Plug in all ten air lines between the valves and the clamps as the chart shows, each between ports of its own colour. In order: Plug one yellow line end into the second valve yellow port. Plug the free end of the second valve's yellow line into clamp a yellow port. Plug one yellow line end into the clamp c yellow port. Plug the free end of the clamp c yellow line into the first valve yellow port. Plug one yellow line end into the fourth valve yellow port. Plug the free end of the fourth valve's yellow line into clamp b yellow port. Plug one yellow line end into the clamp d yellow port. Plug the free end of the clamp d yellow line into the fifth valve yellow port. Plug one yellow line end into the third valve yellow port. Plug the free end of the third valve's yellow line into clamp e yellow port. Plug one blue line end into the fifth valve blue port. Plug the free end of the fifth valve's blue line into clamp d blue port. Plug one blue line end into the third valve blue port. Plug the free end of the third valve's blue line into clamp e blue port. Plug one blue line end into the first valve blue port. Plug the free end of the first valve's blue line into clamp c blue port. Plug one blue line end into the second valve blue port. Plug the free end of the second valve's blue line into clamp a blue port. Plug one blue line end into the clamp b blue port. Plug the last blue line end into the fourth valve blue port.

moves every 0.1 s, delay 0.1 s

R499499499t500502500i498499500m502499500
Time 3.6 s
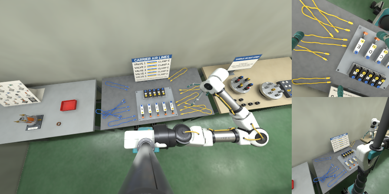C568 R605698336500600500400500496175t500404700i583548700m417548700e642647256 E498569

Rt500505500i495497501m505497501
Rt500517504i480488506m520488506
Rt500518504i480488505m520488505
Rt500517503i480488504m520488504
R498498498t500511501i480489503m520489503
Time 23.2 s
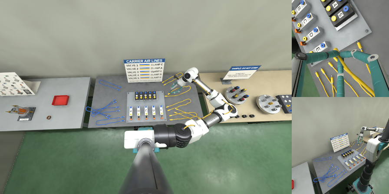C568 R557735361463591481577542548002t500489699i504502699m495504700e631668296 E498569

R430494495511489487500
R429497495512489487500
R430498494513489488500
R430498494513489488500
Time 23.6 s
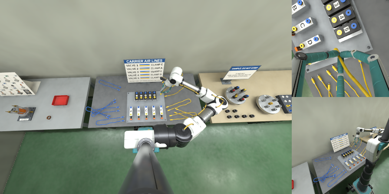C568 R534734360480597490575522563002t500489699i504502699m495504700e621672312 E498569

R430498493513489489500
R430498494514489489500
R430499493515489489500e439508547
R431500493515489489500e435505544
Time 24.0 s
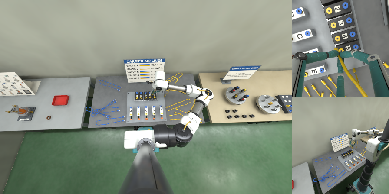C568 R512734359494600504567501574002t500489699i504502699m495504700e602677329 E498569

R432500493515489490500e432501540
R435503493514490491500e435491535
R447512494512491493500e447492525
R461522495509493495500e462500514
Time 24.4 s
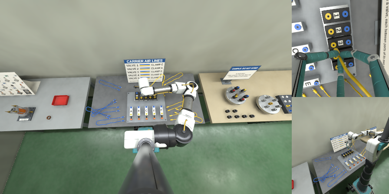C568 R493735358503598519558483580002t500489699i504502699m495504700e584676340 E498569

R479529496505496498500e480512503
R491529498e493514498
R498520499
hold
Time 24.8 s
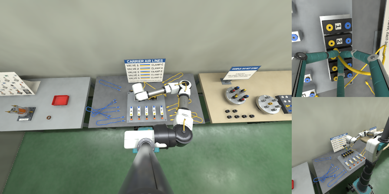C568 R486745358505597525553476581002t500489699i504502699m495504700e574679343 E498569

R499502499
hold
hold
hold
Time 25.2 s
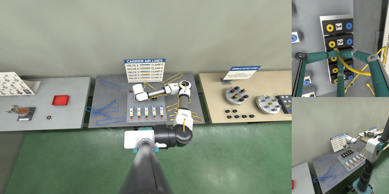C568 R486746358505597525553476581002t500489699i504502699m495504700e574679343 E498569

hold
hold
hold
hold
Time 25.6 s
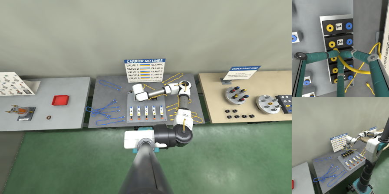C568 R486746358504597525553476581002t500489699i504502699m495504700e574679343 E498569

hold
hold
R498505498501500498500
R497512497502500497500
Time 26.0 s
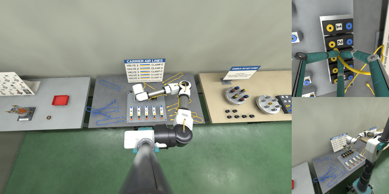C568 R486746358505597525553476581002t500489699i504502699m495504700e573679343 E498569

R496517496503501496500
R495517496503501496500
R496515496
R497512498
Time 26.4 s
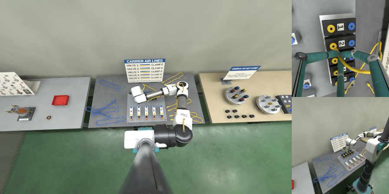C568 R485752357509596528553472580002t500489699i504502699m495504700e569683343 E498569

R499509499
R499508499
R499507499
R499507499
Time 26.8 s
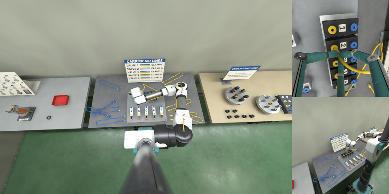C568 R485755357510595528553471580002t500489699i504502699m495504700e569684343 E498569

Rt500513496i482489492m519487491
Rt500515494i480488490m521486489
Rt500517494i478487489m523485488
hold
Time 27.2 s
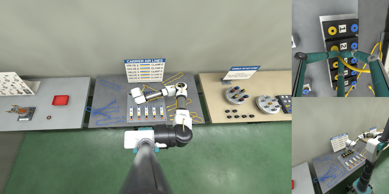C568 R485756358509595528553471580002t500490698i504503699m496505700e569685343 E498569

hold
R501505498
R501506498
R502507498
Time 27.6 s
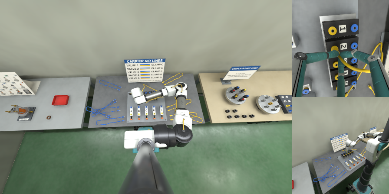C568 R485756358509595528553471580002t500490698i504503699m496505699e569685343 E498569

R502508498
hold
hold
hold
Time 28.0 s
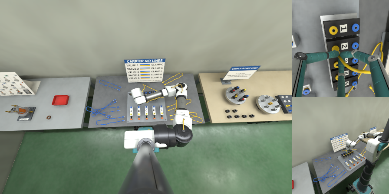C568 R485757357509595528553471580001t500490698i504503699m496505699e570685343 E498569

hold
hold
R500505500
R500506500
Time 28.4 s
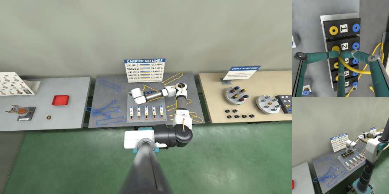C568 R485757357509595528553471580001t500490698i504503699m496505699e570685342 E498569

R500507500
R501508501
R501508501
hold
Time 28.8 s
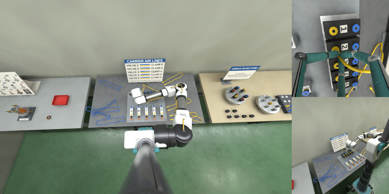C568 R485758358509595528552471580001t500490698i504503699m496505699e570686343 E498569

hold
R501504500
R501501500
R500498500
R500496499e501494502
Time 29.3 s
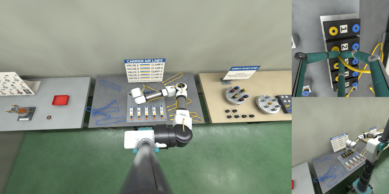C568 R485757358509596528552472580001t500490698i504503699m496505699e570686343 E498569

R500496499e501494502
Rt500514495i481489491m519486490e501496501
Rt500516494i479488490m521485489
Rt500517494i478487489m522485488
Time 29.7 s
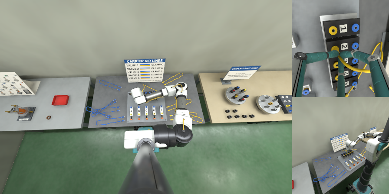C568 R486757357509596528553471580001t500489698i504502699m496504700e570684342 E498569

R499497499
Rt500495499i504503499m496502499
Rt500494500
Rt500494500m496502499
Rt500491501i506503500m494503500
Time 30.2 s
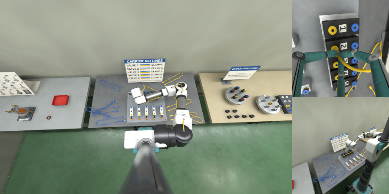C568 R486757357509595528553471580006t500485698i505503698m495505699e570684342 E498569

Rt500490501i507504501m493503500
Rt500490502i508504502m492503501
Rt500490501i506503501m494502501
Rt500491501
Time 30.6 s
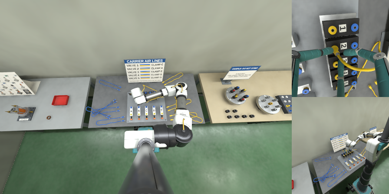C568 R485756357509595528552471580026t500474699i514508699m487509699e569684342 E498569

Rt500492500
Rt500492500m499500500
Rt500492499
Rt500492499
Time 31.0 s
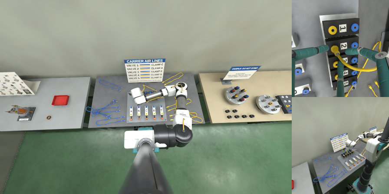C568 R485756357509595528552471580039t500461700i517510699m483510700e569684342 E498569

Rt500494500
hold
R499497499
R499489499
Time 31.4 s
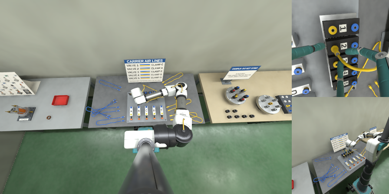C568 R485756357510595528552471580044t500453700i517510699m483510700e569684342 E498569

R499480499
R499471499
R499465499
R499459499e501473508
